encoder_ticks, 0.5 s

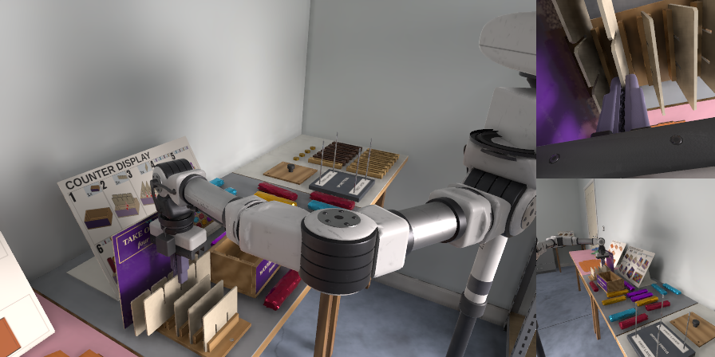R joints -37 92 94 86 88 86 71, 812 -61 113, 1 0 -100, -86 51 0, 2. Torso joints 664. Base. Camera 641 597 633, -1 -91 -40, -100 -1 3
1628,3099,3114,3030,3047,3030,2858,2,664,0,0,2048

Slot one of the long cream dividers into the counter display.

1614,3173,3044,3088,2968,3100,2799,0,664,0,0,2048
